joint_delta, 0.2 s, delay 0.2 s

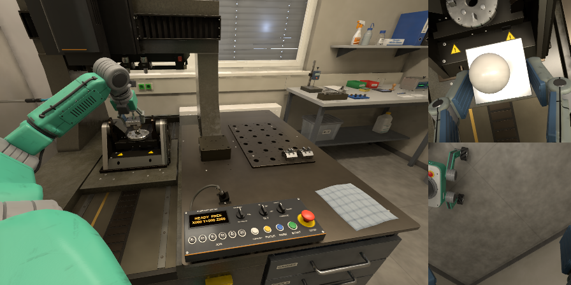R joints 170 -5 -37 108 12 -67 -41, 359 -472 322, 0 0 -100, 0 -100 0, 116. L joints 147 104 62 103 -121 -100 45, 357 773 198, 30 40 -87, 80 -60 0, 53. Torso joints 336. Base. Head 45 28. Camera 104 72 467, 62 62 -48, 71 -71 0

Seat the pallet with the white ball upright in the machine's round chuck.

R499502499499499500499500 L500499501503500498502490 B491508500 E499500
